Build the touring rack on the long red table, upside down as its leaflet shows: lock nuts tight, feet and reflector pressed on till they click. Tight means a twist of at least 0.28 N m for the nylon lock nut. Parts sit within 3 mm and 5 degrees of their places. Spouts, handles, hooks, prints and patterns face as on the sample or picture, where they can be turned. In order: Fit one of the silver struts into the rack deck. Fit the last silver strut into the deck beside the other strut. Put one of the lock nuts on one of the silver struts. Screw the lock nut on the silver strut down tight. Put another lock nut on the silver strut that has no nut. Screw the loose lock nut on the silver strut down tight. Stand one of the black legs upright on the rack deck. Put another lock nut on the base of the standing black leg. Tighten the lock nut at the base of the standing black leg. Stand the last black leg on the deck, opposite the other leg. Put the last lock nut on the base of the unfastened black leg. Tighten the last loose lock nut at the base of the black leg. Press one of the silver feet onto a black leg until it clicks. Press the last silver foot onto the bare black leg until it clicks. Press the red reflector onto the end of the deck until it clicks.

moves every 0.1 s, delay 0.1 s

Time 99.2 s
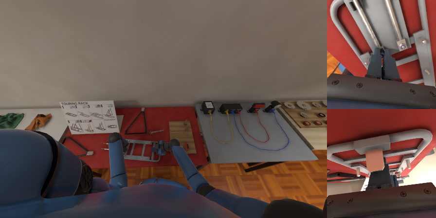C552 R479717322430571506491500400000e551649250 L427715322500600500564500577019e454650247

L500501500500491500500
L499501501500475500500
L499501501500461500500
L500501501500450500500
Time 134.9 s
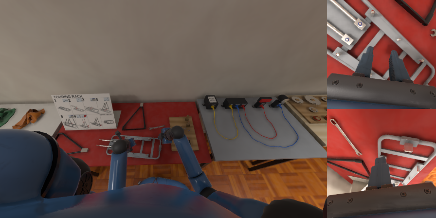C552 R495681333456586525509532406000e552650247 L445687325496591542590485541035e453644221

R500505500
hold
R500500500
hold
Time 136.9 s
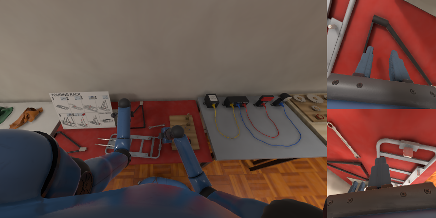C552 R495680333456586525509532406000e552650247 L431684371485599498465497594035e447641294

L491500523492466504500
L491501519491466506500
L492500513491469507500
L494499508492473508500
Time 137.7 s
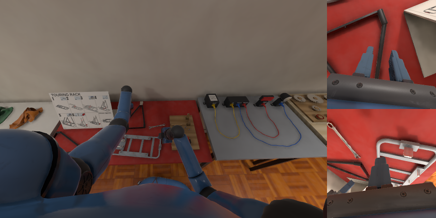C552 R495680333456586525509532406000e552650247 L426684381482593467412500548035e444621321

hold
hold
L500507499
L500514499
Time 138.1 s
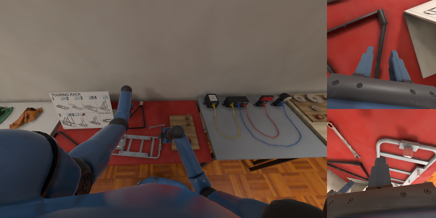C552 R495680333456586525509532406000e552650247 L426685381482593467412500548035e444621321

L500519499500499500500
L500522499
L500518499
L500512500500500500466
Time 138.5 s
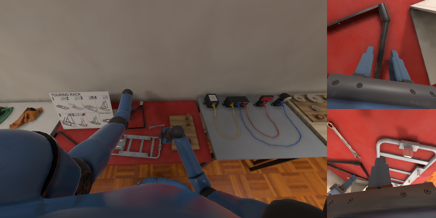C552 R495680333456586525509532406000e552650247 L426693381483593467412500547035e444619323

hold
L500501500
hold
hold
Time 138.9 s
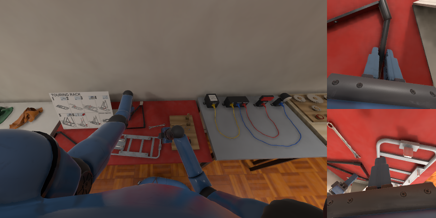C552 R495680333456586525509532406000e552650247 L426695381483593467412500547011e444618324

hold
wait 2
R506500497500501499500 L500492500
R514502492500503498500 L501484500
R527503485501505498500 L504476500502501500500
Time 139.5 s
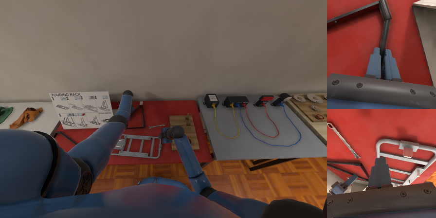C552 R497680332458587526509532406000e553650244 L426693381483593467412500547010e444619322

R538503478502507497500 L508471500504502500500
R541501474502507496500 L520473503510505501500
R540500473501507496500 L532477505515507501500
R539498471501508496500 L539478503518509501500
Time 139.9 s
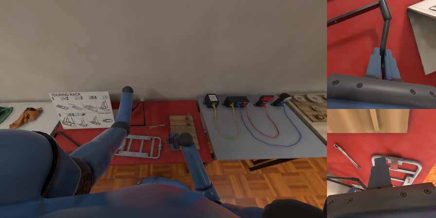C552 R511681323464588531502534406000e558650233 L430683382481595475414496550010e447626316

R539495469501508495500 L544473500520510500500
R538492467501508495500 L546469495521510499500
R536490466501508495500 L544466490521510498500
R532489468501508496500 L539467488519509497500
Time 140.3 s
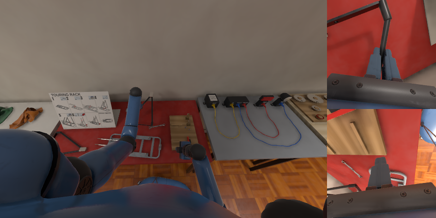C552 R529678308474589537492536407000e563646209 L451670381480597511423477559010e456640297

R523491476501506497500 L529476491514507497500
R513494486 L518485496509504498500
R505497495500501499500 L508494500
hold
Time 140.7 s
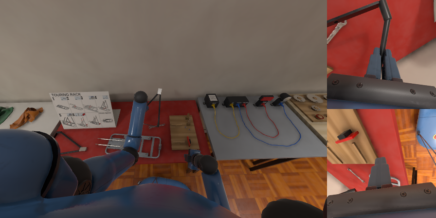C552 R538675299480590539487537408000e563643200 L462661377484594531427468561010e458643290

hold
hold
R500500499 L500498499501500499500
hold
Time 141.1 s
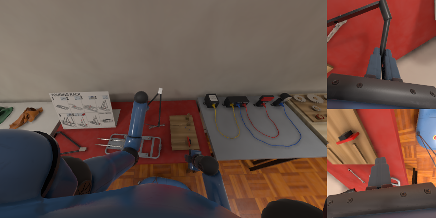C552 R538675299481590539486537408000e564643200 L462661377484594531427468561010e458643290

R500500499
hold
hold
hold
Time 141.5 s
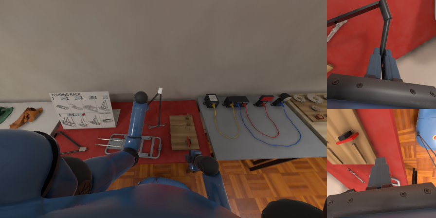C552 R538675299481590539486537408000e564643200 L462661377485594531427468560010e458643290

B499500501
B495504508
B488511521
B479518535
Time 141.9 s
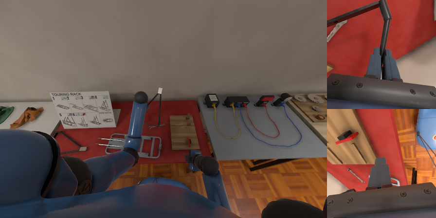C552 R538675299480590539486537408000e562643199 L462661377484594531427468560010e455643288

L496499498 B471523547
B466527556
B462530562
B461530563
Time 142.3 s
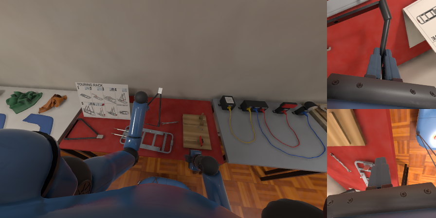C552 R539675299481590539486537408000e562643199 L463661377485594531427468560010e454643287

B462529562
B466526557
B471523549
R502500500 B477518538
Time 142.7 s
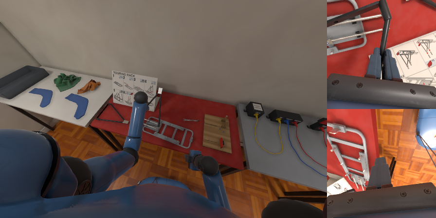C552 R539675299481590539486537408000e564643200 L463661377485594531427468560010e458643290

B485513527
B494506513
hold
hold
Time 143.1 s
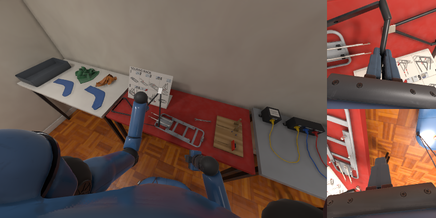C551 R539675299481590540486538408000e565643201 L463661378485594532427468560010e459643291

hold
hold
hold
hold
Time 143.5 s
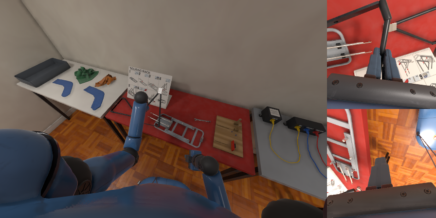C552 R538675299481590539486537408000e563643200 L462661377485594531427468560010e457643289

hold
hold
hold
L507500501503499500500
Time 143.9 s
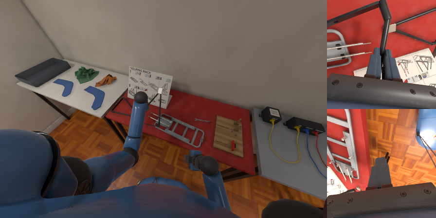C552 R538675299481590539486537408000e563643200 L462661377485594531427468560010e458643290

L515500503507499501500
L529499505514499501500
L543498506520498500500
L553497507525500498500
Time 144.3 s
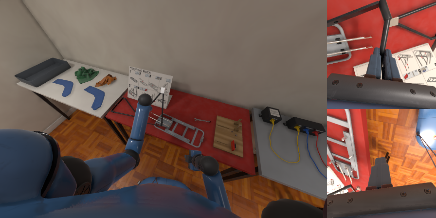C552 R539675299481590539486537408000e564643200 L470661379483590541426461555010e460644286

L559496508527503496500
L562497506527506494500
L563499504527509492500
L563501500525512489500
